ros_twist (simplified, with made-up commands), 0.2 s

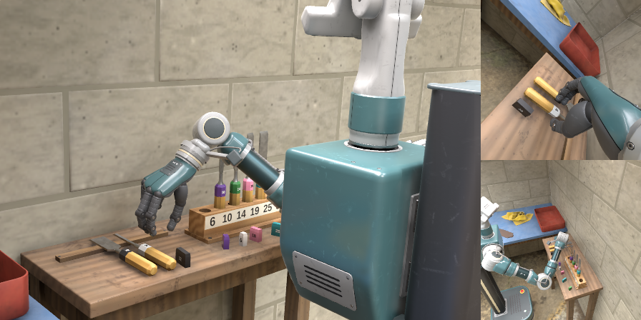R 526 17 67, 11 8 -99, -4 100 7, 36, tips 15 22 124, 24 72 125, 6 72 126, -10 40 66, -21 39 60. Base. Camera -448 724 502, 71 -67 -24, -68 -74 5

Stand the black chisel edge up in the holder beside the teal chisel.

twist: {linear: {x: 0.057, y: 0.184, z: -0.009}, angular: {x: -0.14, y: 0.80, z: -0.07}}
gripper: {position: 0.036}
thumb: {thumb_x: 0.000, thumb_y: 0.000, thumb_z: 0.000}
index: {index_x: 0.000, index_y: 0.000, index_z: 0.000}
middle: {middle_x: 0.000, middle_y: 0.000, middle_z: 0.000}
ring: {ring_x: 0.000, ring_y: 0.000, ring_z: 0.000}
little: {little_x: 0.000, little_y: 0.000, little_z: 0.000}
cmd_vel: {linear: {x: 0.000, y: 0.000}, angular: {z: 0.00}}
